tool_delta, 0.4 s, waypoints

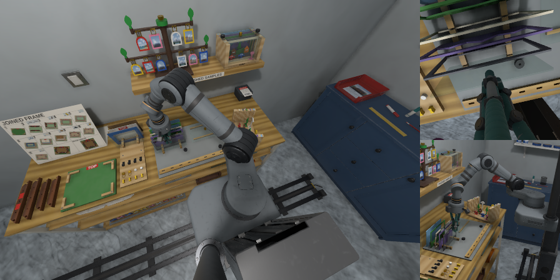R -257 735 460, -1 100 1, 65 0 76, 8. Camera 863, 0 84 54, 100 0 0

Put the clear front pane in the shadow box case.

R493499378500500502493
